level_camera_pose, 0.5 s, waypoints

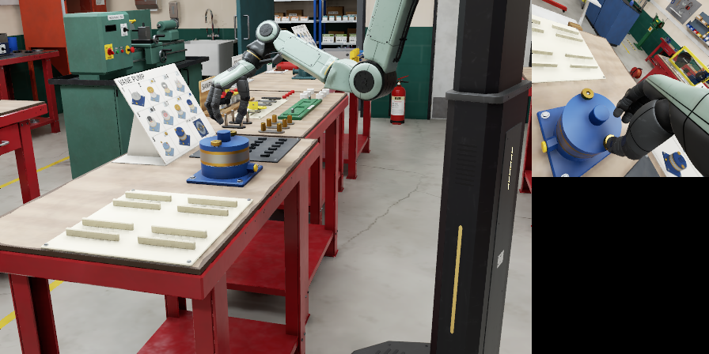R -113 332 1626, -6 100 -2, -94 -7 -32, 37, tips 19 28 149, 31 84 150, 8 84 150, -14 49 80. Base. Camera 490, -1 30 95, 100 2 0
R472583656494600498406493468037t500500500i500500500m500500500r500500500 B500500500

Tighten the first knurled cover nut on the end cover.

R473590660495600498412494453037 B500500501
